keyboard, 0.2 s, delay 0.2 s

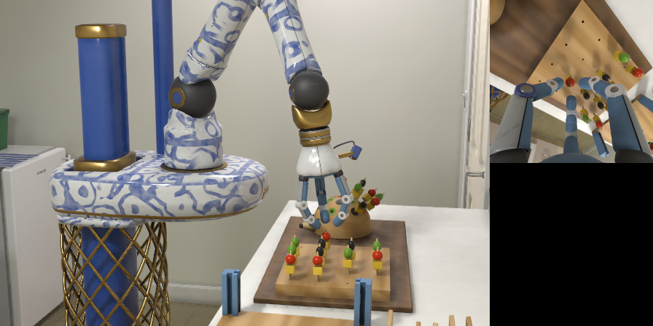R 154 399 1377, 14 99 -5, -2 -5 -100, 28, tips 0 -22 147, 19 11 147, -19 11 146. Base. Camera 503, 0 20 98, 100 1 0

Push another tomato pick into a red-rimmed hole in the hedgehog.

> a1 f14 s1 z3
